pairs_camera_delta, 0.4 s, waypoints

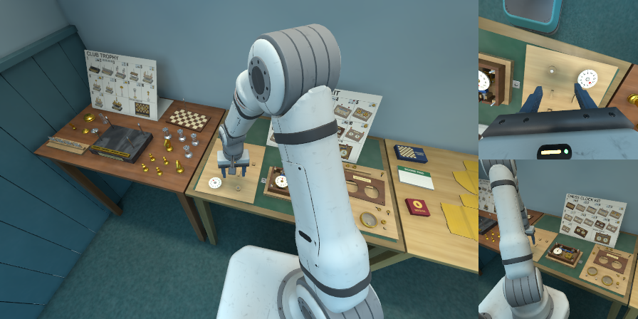R -21 56 809, 0 61 79, -100 6 -5, 64. Base. Camera 764, 0 -61 -79

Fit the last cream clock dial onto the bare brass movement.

position x=-76 y=+15 z=+22 rotation rx=+0.0 ry=+4.9 rz=+6.7
